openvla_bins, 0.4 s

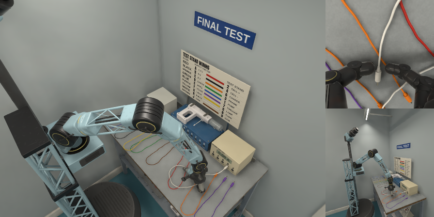R 213 474 1398, 7 71 70, -34 -64 69, 19, tips 0 -22 157, 30 124 157, 0 20 160, -30 124 157. Camera 1326, -4 -72 -69

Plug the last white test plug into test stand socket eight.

128 128 128 128 128 128 9 128 131 129 128 128 128 128 123 128 128 128 128
